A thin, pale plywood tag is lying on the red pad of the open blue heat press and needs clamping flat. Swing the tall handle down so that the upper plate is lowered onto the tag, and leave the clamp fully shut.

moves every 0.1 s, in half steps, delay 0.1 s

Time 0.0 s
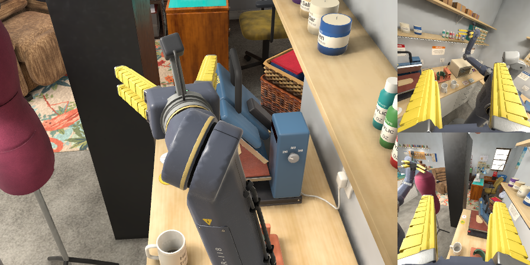C539 R484586393476512596597505524110e510664330 L365591478579507439445463425110e267656522

hold
R501504510497502498500
R502510524493502496500
R504516547488504493500
R506524567483508490500
R509530582478510487500
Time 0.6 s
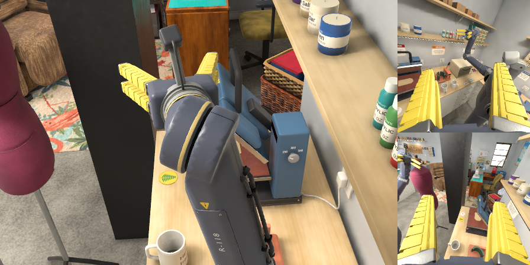C539 R485588400479519596598503521110e510662330 L365591478579507439445463425110e267656522

R510534592473512486500
R511536598469512486500e497446536
R510536599468512488497
R512536601468514488500
R513536599468514488494
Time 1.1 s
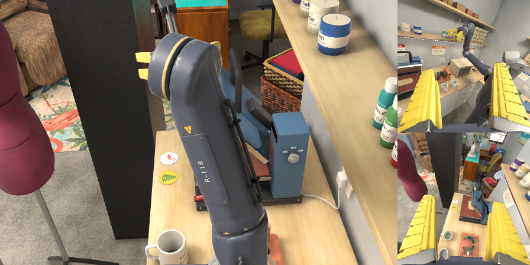C539 R488598425491545589599496512107e510650338 L365591478579507439445463425110e267656522

R514536597469514486500
R516538598470516484493
R516538598471516482500
R517538596473516484493e472444574
R517538596472516481500e467448578
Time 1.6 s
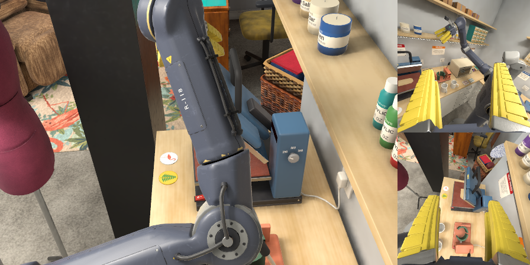C539 R492607450509568573599485502093e505633352 L365591478579507439445463425110e267656522

R518538595473514479492
R519538593474512477500
R522540592475512476492
R523542591476512474500
R523544591477510472494e444460581
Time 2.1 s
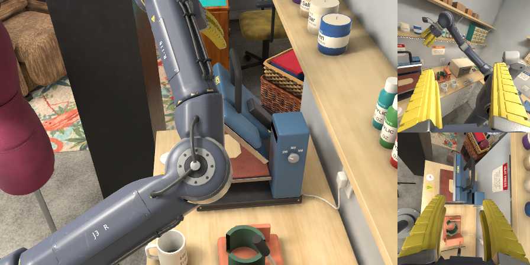C539 R497618475530580552594467497075e495621372 L365591478579507439445463425110e267656522

R526546588477506472500e440466581
R529548587478504470500e433472584
R533552585479504473500
R538558581482504475500
R541560571485504482500e444520578
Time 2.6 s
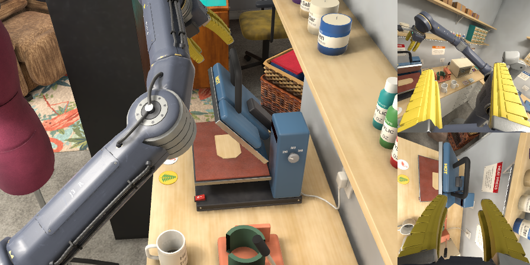C539 R505631497551580533584446502070e479613395 L365591478579507439445463425110e267656522

R539560559491502488500e454526565
R535550542495502492500
R528542526
R520526514
hold
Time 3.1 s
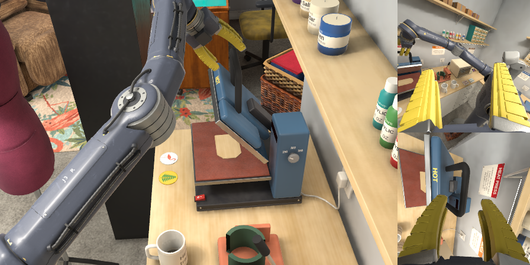C539 R514644509557578526580440505070e469620411 L365591478579507439445463425110e267656522

hold
hold
R502502501
R507510504
R512520507500500500480
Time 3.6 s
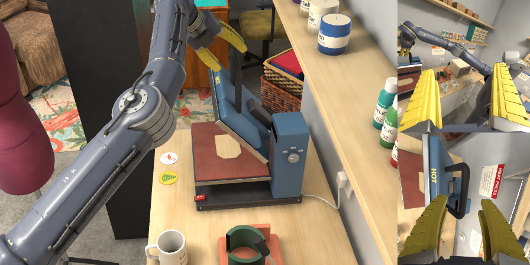C539 R515645509557577527580440504070e469621411 L365591478579507439445463425110e267656522

R517528510
R521530512500500500460
R519526511501498498460
R514520508501498498469
R508512502
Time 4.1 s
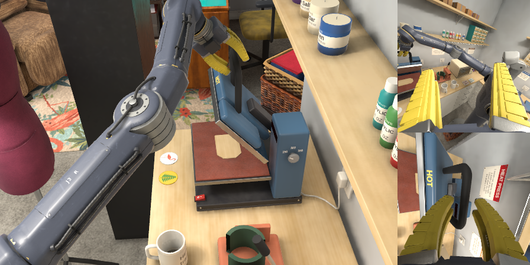C539 R519651512557577527579439505037e468626414 L365591478579507439445463425110e267656522

hold
hold
R500500500500500500473
hold
hold
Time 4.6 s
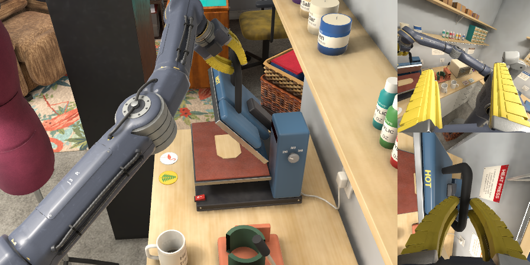C539 R520652512558577527579439505019e469627414 L365591478579507439445463425110e267656522

hold
R497502501
R488508500498500499500
R472516500499500497500
R452528499500500496500
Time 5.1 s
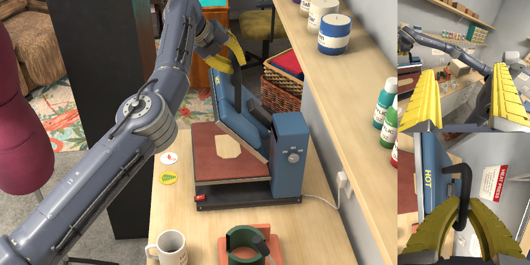C539 R519652512558576527579438505017e469627414 L365591478579507439445463425110e267656522

R437538497499500495500e518494483
R425550497499500495500e513496487
R420558497499502495500e505494491
R422566498500502496500e498494499
R428570496500502496500
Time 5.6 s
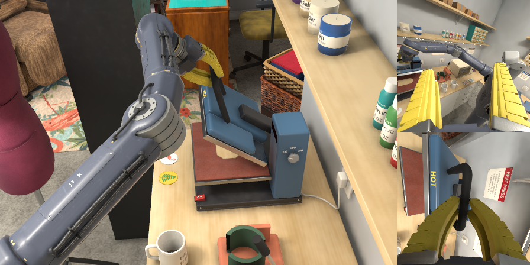C539 R502663511564571528573432505017e473626409 L365591478579507439445463425110e267656522

R429574497501502494500e490506513
R434578498500502493500e484506519
R439582496500502493500e482510522
R444584497500502496500e476508525
R453578497500502496500e478512524
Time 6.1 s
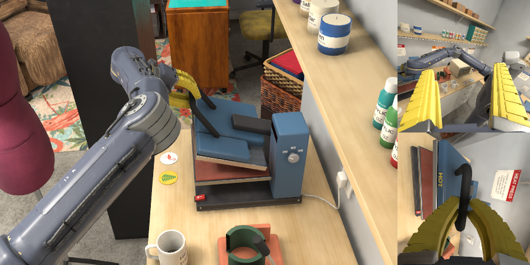C539 R486681510570565528567426505017e470626412 L365591478579507439445463425110e267656522

R462570498500502496500e482522522
R469562498
R475552499501502498500
R479544499
R482540499501500498500
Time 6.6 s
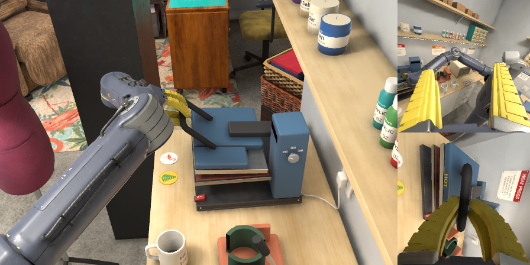C539 R479696510574562528563423504017e466630417 L365591478579507439445463425110e267656522

R485534498
R487530499500500500500
R489526498
hold
R488524497496500502500
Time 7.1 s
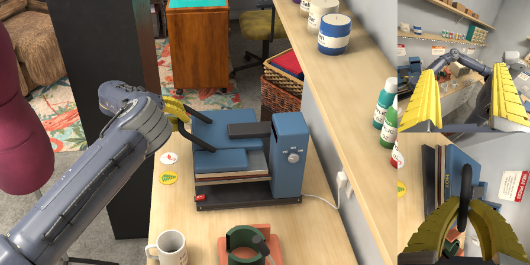C539 R478700510575560529562421503017e465633419 L365591478579507439445463425110e267656522

hold
R489524498496500502526
R489518498
R492514498497500505540
R492512498498500503540
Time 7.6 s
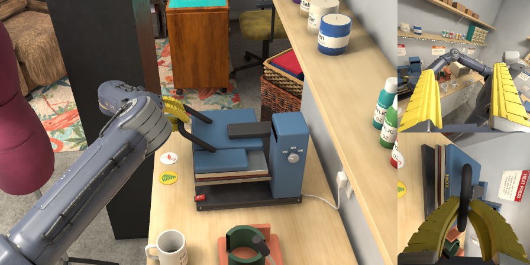C539 R477700510575560528562422503021e465633419 L365591478579507439445463425110e267656522

R500508500497500501529
hold
hold
hold
R498498499
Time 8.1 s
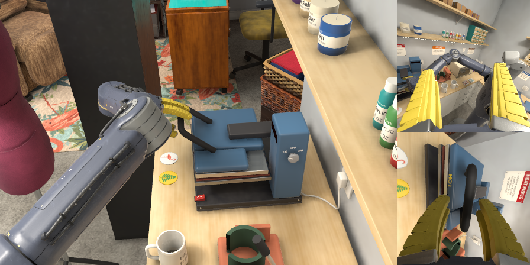C539 R477702510574561528563422504062e464634420 L365591478579507439445463425110e267656522

R489488496
R476476490
R460462481
R450450475
R444438469
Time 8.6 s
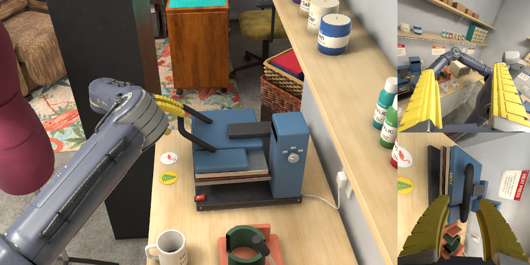C539 R470696507574561528563422504062e463629419 L365591478579507439445463425110e267656522

R443432466
R449434465
R458440465
R470452473
R481466481
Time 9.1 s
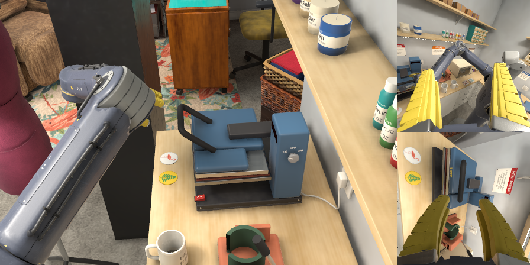C539 R457679498574561528562422504062e459613415 L365591478579507439445463425110e267656522

R489482491
hold
hold
hold
hold
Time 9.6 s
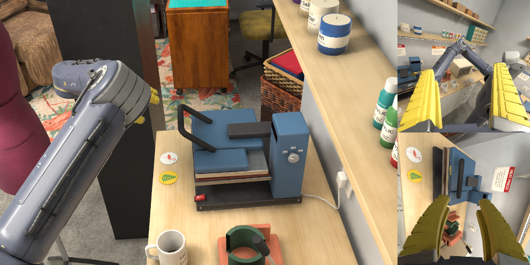C539 R455676496574561528563422504062e457609414 L365591478579507439445463425110e267656522

hold
hold
hold
hold
hold
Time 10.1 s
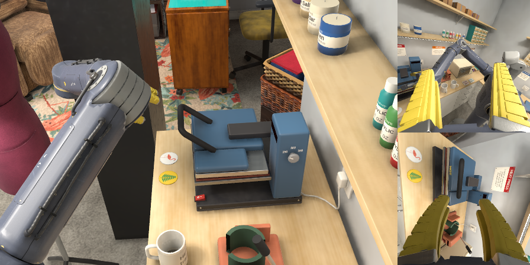C539 R455676496574561528563422504062e457609414 L365591478579507439445463425110e267656522

done
